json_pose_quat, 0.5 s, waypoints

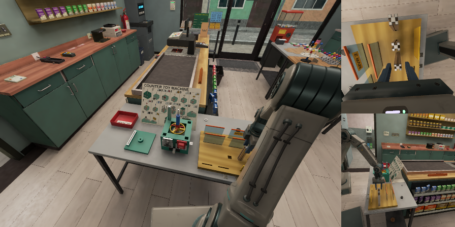R 421 -266 117, 0 0 -100, -97 24 0, 38. Base. Head -1 41. Camera 7 148 733, 75 -2 -66, -3 -100 0
{"arm": {"position": [0.421, -0.266, 0.117], "rotation": [0.001, 0.616, -0.788, 0.000], "gripper": 0.038}, "base": [0.000, 0.000, 0.000], "head": [-0.025, 0.724]}

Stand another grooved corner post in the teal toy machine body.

{"arm": {"position": [0.421, -0.267, 0.098], "rotation": [0.001, 0.618, -0.786, 0.000]}, "head": [-0.028, 0.725]}
